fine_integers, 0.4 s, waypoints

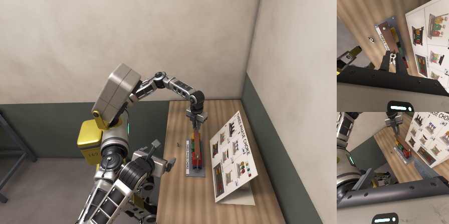R 245 -264 394, 38 72 -58, 83 -54 -13, 110. L 482 40 206, 0 0 -100, 65 -76 0, 16. Base. Camera 251 -742 988, 8 77 -63, 98 -16 -8
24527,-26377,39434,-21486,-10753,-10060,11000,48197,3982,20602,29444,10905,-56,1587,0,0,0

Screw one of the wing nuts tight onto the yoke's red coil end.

24529,-26360,39443,-21479,-10754,-10061,11000,45690,-7771,20277,30754,6282,-65,0,1,1,-2
